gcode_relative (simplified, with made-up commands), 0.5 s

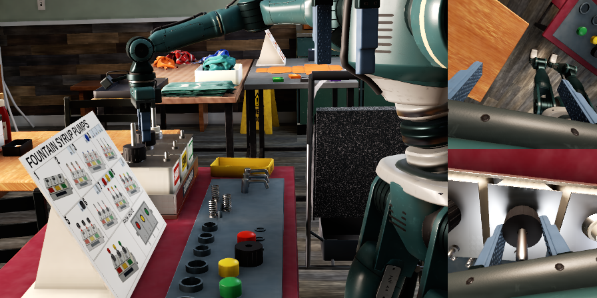R 439 -551 151, 0 0 -100, -3 -100 0, 49. L 321 340 409, 0 0 -100, 0 -100 0, 110. Base. Camera 679 1116 499, -25 -94 -23, -96 26 -3

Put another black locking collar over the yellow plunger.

T1 G91 G1 X-0.1 Y0.0 Z-1.4 A0.0 B0.0 C-57.9 S39.4
